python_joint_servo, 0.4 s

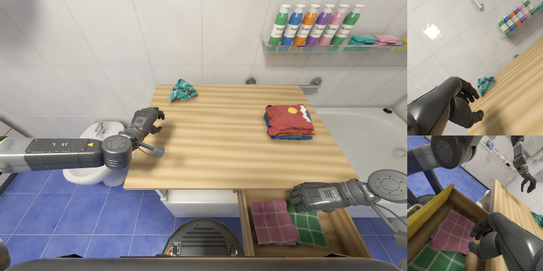R joints 58 103 -92 130 115 -43 -82, 197 -323 831, 0 -1 -100, 7 100 -1, 10, tips 15 36 124, 21 60 125, 4 61 125, -13 59 122, -27 61 110. L joints 86 59 -114 129 -14 -60 104, 488 170 927, 58 -12 -81, -79 17 -59, 26, tips 15 -27 125, 21 -67 125, 4 -67 125, -13 -68 122, -28 -69 109. Torso joints 283. Base. Head 0 50. Camera 90 -1 1365, 61 0 -79, 0 -100 0
right.servo_j([1.015, 1.794, -1.603, 2.271, 2.003, -0.757, -1.429])
right.gripper.move(0.010)
right.move_thumb(0.015, 0.036, 0.124)
right.move_index(0.021, 0.060, 0.125)
right.move_middle(0.004, 0.061, 0.125)
right.move_ring(-0.013, 0.059, 0.122)
right.move_little(-0.027, 0.061, 0.110)
left.servo_j([1.509, 1.029, -1.987, 2.260, -0.239, -1.040, 1.811])
left.gripper.move(0.026)
left.move_thumb(0.015, -0.027, 0.125)
left.move_index(0.021, -0.067, 0.125)
left.move_middle(0.004, -0.067, 0.125)
left.move_ring(-0.013, -0.068, 0.122)
left.move_little(-0.028, -0.069, 0.109)
torso.move(0.283)
base.move(0.000, 0.000, 0.000)
head.move(-0.001, 0.871)

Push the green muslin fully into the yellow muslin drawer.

right.servo_j([0.958, 1.688, -1.613, 2.167, 1.845, -0.752, -1.396])
right.gripper.move(0.004)
right.move_thumb(0.015, 0.038, 0.123)
right.move_index(0.021, 0.058, 0.124)
right.move_middle(0.004, 0.059, 0.124)
right.move_ring(-0.013, 0.058, 0.122)
left.move_thumb(0.015, -0.026, 0.125)
left.move_index(0.021, -0.068, 0.125)
left.move_ring(-0.012, -0.068, 0.122)
left.move_little(-0.028, -0.070, 0.109)
